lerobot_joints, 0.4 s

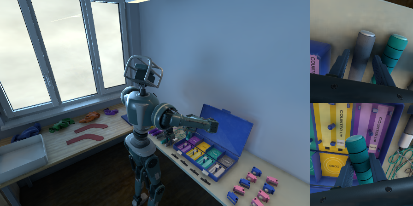R joints 74 41 -103 107 67 -68 51, 413 -149 147, 8 3 -100, -36 93 0, 30. L joints 63 11 -116 92 59 -64 94, 311 3 28, 0 0 -100, 2 100 0, 46. Torso joints 501. Base. Camera -556 -872 1064, 56 70 -44, 78 -63 -1
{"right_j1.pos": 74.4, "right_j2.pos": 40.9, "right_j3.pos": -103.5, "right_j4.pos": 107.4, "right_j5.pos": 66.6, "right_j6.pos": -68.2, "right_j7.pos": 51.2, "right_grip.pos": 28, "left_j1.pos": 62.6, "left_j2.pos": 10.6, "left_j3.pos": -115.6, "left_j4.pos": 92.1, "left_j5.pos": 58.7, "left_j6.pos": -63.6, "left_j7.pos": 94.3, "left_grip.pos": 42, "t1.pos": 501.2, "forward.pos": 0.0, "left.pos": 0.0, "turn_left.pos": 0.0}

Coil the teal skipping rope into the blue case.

{"right_j1.pos": 74.4, "right_j2.pos": 40.9, "right_j3.pos": -103.5, "right_j4.pos": 107.4, "right_j5.pos": 66.6, "right_j6.pos": -68.3, "right_j7.pos": 51.3, "right_grip.pos": 0, "left_j1.pos": 68.8, "left_j2.pos": 18.8, "left_j3.pos": -115.4, "left_j4.pos": 105.1, "left_j5.pos": 59.9, "left_j6.pos": -66.3, "left_j7.pos": 95.1, "left_grip.pos": 42, "t1.pos": 500.9, "forward.pos": 0.0, "left.pos": 0.0, "turn_left.pos": 0.0}
